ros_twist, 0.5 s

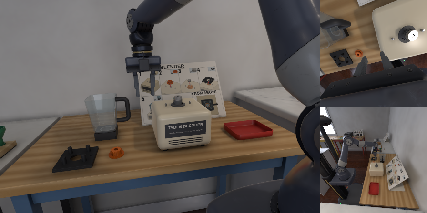R 501 238 199, 0 1 -100, -5 -100 -1, 40. Camera -112 303 335, 94 -18 -29, -20 -98 -5

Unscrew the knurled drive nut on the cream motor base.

twist: {linear: {x: 0.030, y: -0.207, z: 0.007}, angular: {x: 0.00, y: 0.00, z: -0.54}}
gripper: {position: 0.040}
